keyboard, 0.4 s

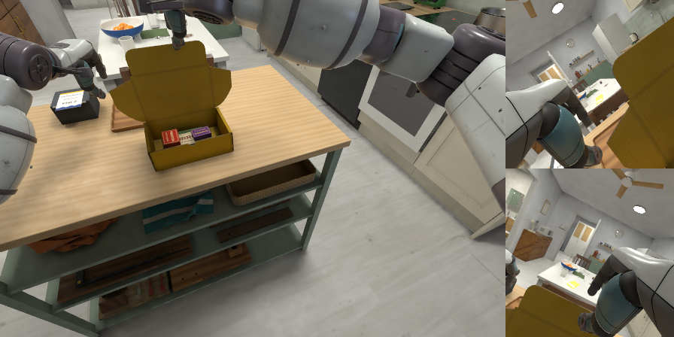R -190 192 635, -33 83 45, -31 -55 78, 20, tips 21 30 153, 22 86 155, 9 54 93. L -415 314 622, -6 89 46, 10 46 -88, 24, tips 22 -27 153, 22 -90 155, 8 -54 93. Base. Camera 514, 0 72 69, 100 0 0

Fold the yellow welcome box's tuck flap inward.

R> a5 f14 w7 x1
